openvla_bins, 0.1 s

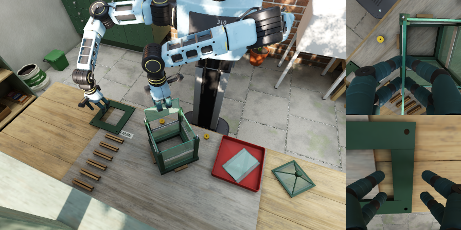R -389 -38 994, 0 58 81, -92 -31 23, 52, tips 19 -34 131, 19 34 131, -19 34 131, -19 -34 131. L -41 -34 721, 7 59 81, 39 73 -56, 0, tips 19 6 131, 19 -6 131, -19 -6 130, -19 6 130. Camera 810, -5 -59 -80

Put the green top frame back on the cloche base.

128 128 128 128 128 128 119 128 128 128 128 128 128 128 128 128 128 128 128 128 128 128 128 128 128 0 128 128 128 128 128 128 128 128 128 128 128 128
